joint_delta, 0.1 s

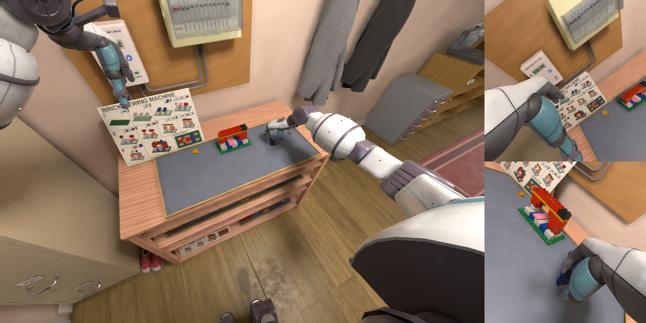R joints 46 50 -34 79 69 -51 -21, 753 -423 804, 0 1 -100, 88 48 1, 25, tips 22 35 153, 34 81 154, 9 80 154. L joints 87 39 -49 115 52 -105 55, 688 129 1249, 0 0 -100, -100 0 0, 119, tips 22 14 152, 30 -130 154, 6 -130 154. Torso joints 528. Camera 150 -25 1497, 59 -21 -78, -33 -94 0

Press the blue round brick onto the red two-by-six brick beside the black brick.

R500500500500500500500482t504536486i498484495m499484493
